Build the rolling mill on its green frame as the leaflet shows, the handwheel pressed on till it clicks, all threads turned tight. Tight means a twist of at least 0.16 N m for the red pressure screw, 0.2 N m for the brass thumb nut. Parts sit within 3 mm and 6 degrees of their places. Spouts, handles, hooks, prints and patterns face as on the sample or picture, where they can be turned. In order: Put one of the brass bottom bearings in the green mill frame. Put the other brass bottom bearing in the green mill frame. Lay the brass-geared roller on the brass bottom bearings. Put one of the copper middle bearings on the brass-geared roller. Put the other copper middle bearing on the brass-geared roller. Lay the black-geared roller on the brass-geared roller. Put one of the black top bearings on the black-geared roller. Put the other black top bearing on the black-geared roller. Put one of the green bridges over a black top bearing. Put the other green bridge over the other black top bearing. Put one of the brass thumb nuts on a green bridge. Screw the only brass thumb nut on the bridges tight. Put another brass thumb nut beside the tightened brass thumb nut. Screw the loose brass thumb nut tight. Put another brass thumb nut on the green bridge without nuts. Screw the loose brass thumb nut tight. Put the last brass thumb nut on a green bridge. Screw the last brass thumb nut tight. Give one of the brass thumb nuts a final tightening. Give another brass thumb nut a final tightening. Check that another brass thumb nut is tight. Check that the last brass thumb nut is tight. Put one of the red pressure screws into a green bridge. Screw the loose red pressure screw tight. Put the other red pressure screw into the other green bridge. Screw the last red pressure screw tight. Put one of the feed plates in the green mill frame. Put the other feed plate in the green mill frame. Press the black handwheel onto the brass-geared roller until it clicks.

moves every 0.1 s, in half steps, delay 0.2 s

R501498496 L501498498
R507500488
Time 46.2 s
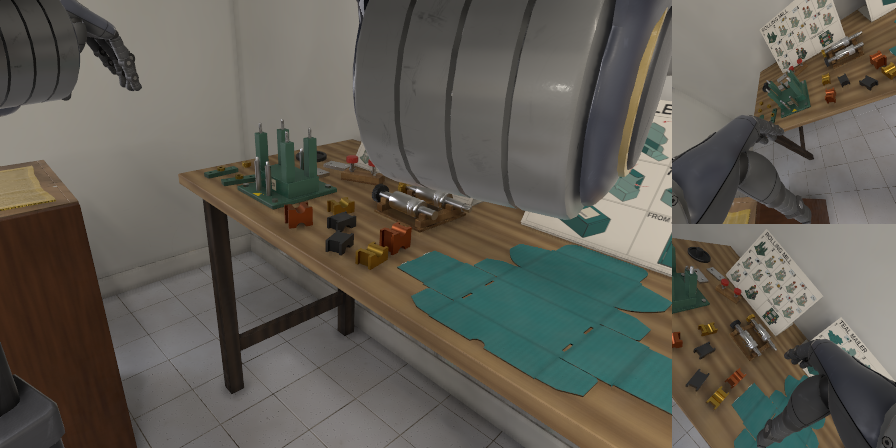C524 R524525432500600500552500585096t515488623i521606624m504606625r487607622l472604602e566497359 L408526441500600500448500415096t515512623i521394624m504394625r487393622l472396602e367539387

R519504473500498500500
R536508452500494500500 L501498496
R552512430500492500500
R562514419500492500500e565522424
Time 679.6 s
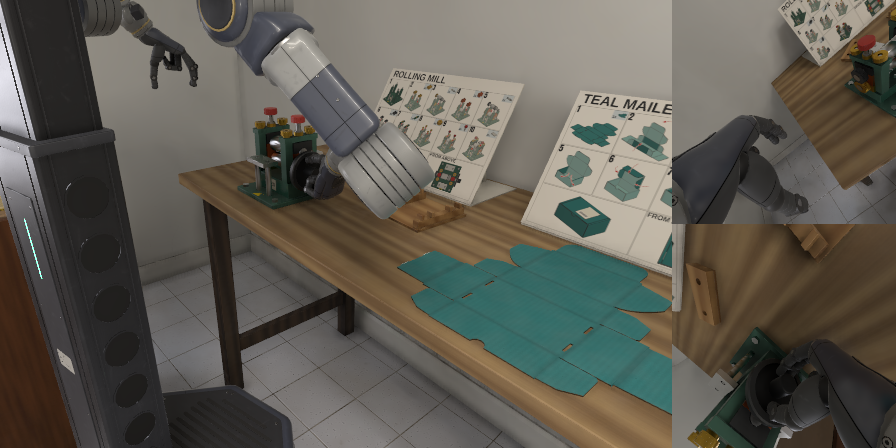C524 R487582509438504579516598508038t515518625i523572626m506571626r490541564l478540557e514542388 L393541572500600500417500444084t515503624i524404626m507404625r490460566l478460559e311492509

R533498457r500499501
R524498468
R512498484r500499501l500499501
hold
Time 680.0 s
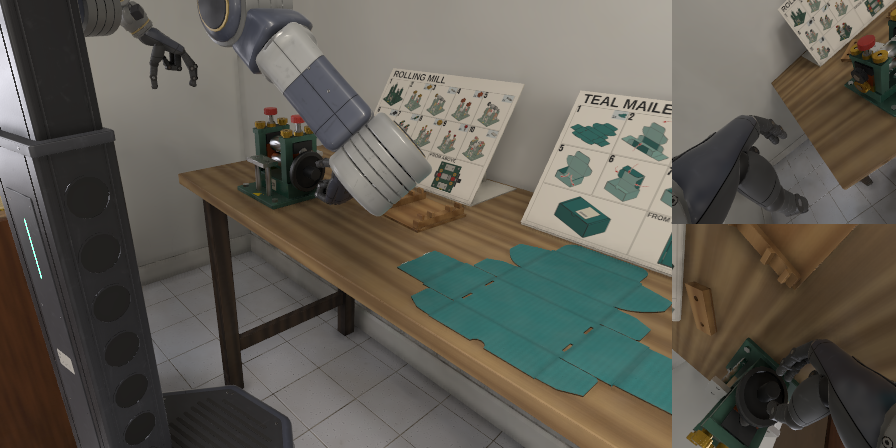C524 R493582500438504579516598507035t516521625i523572626m507571626r490541565l479540559e511538381 L393541572500600500417500444084t515503624i524404626m507404625r490460566l478460559e311493509

R499500498
hold
hold
hold
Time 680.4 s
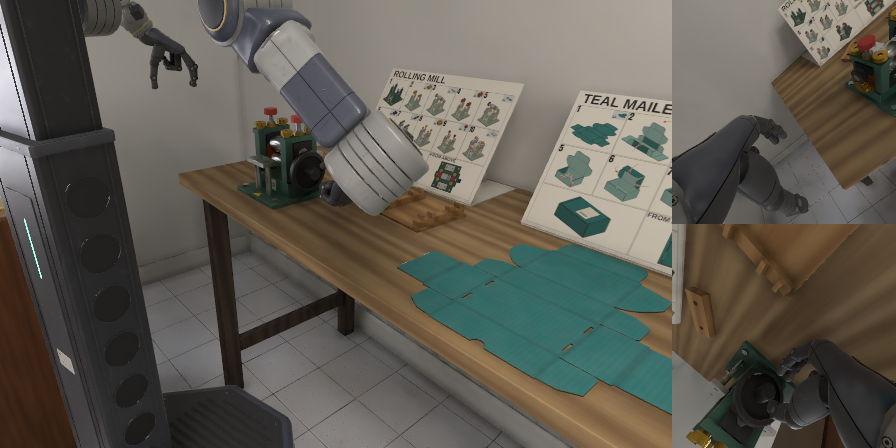C524 R494582499438504578516598508035t516522625i523572626m507571626r490540566l478539559e511538380 L393541572500600500417500444084t515503624i524404626m507404625r490460566l478460559e311492509

hold
hold
hold
hold
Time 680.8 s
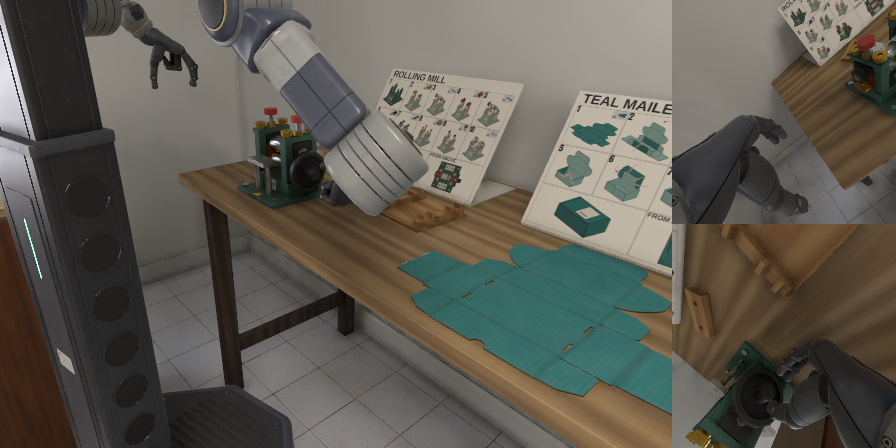C524 R494582499438504578516598508035t516522625i523572626m507571626r490540566l478539559e511538380 L393541572500600500417500444084t515503624i524404626m507404625r490460566l478460559e311492509

hold
hold
hold
hold
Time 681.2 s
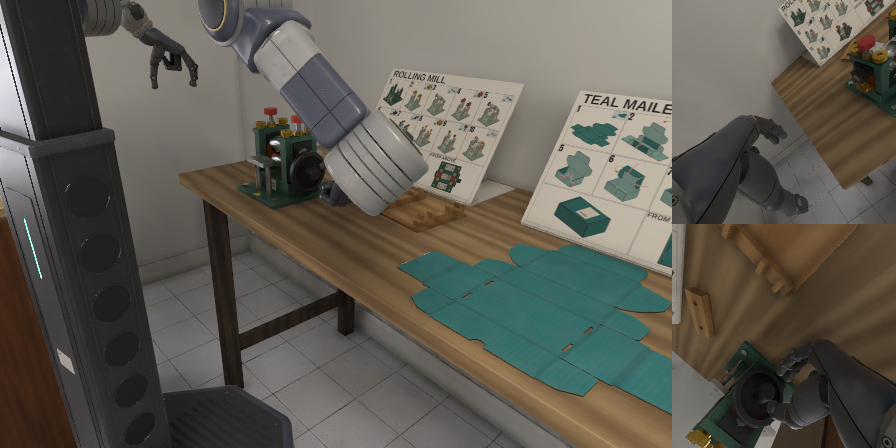C524 R494582499438504578516598507035t516522625i523572626m507571626r490540566l478539559e511538380 L393541572500600500417500444084t515503624i524404626m507404625r490460566l478460559e311492509

done
